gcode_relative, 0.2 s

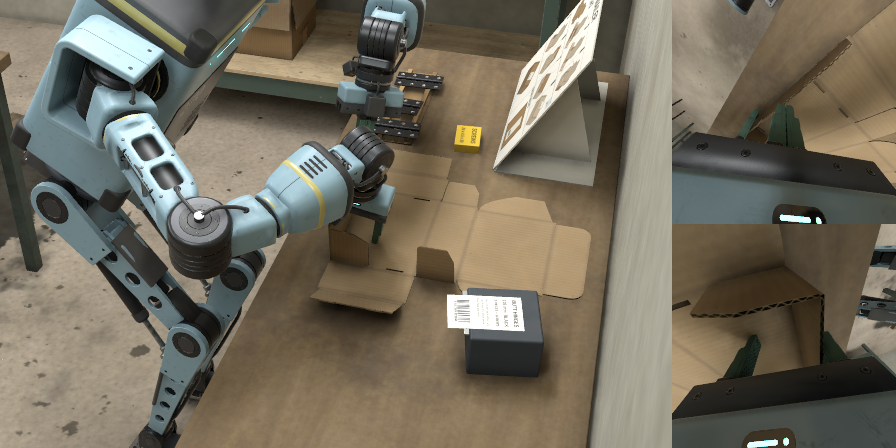R 464 -146 23, -17 26 -95, -99 -6 16, 70. L 432 -21 104, -5 -32 -95, 84 51 -22, 0. Base. Camera 920 -1525 1119, -27 75 -60, 94 34 0

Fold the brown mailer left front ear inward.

T1 G91 G1 X0.0 Y0.0 Z0.0 A0.0 B0.0 C0.0 S70.1
T2 G91 G1 X-14.2 Y23.7 Z0.2 A0.9 B0.9 C18.5 S0.0
